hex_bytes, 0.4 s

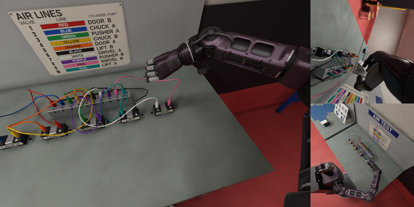R -20 303 385, -69 53 49, -57 1 -82, 15, tips 14 20 91, 14 59 91, 5 37 63, -8 34 56, -17 33 50. Base. Head 0 50. Camera 534, 0 77 64, 100 0 0

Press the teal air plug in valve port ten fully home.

done
